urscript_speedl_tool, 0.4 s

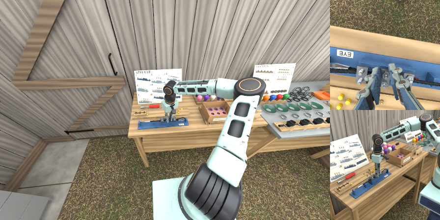R 30 645 516, 0 100 0, -86 0 -51, 18. Base. Camera 725, 0 73 69, 100 0 0

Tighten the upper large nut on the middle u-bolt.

speedl(in_tool([-0.002, -0.010, -0.001, 0.01, 0.00, -1.25]), a=5)
rq_move(222)
set_base([0.000, 0.000, 0.000])
